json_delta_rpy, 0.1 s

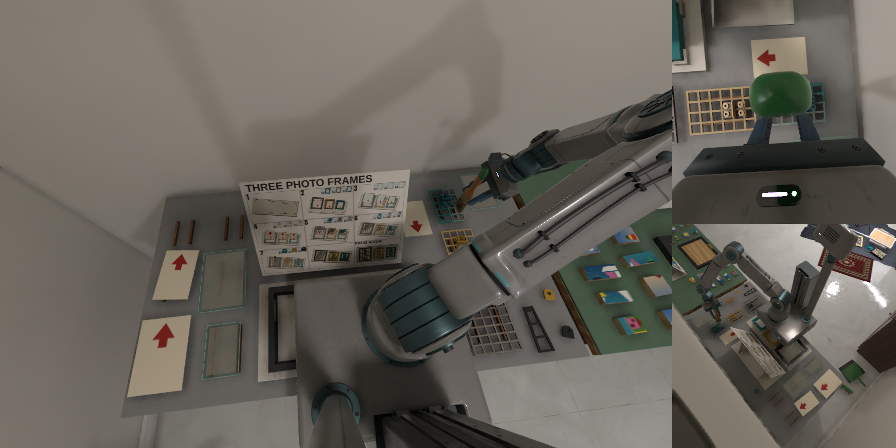R 404 -301 109, 6 45 -89, 100 0 7, 35. Base. Head -6 62. Camera -13 143 797, 47 -5 -88, -10 -99 0

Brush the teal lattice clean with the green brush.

{"arm": {"position": {"x": -4.8, "y": -0.3, "z": -4.1}, "grip": 0.22}}
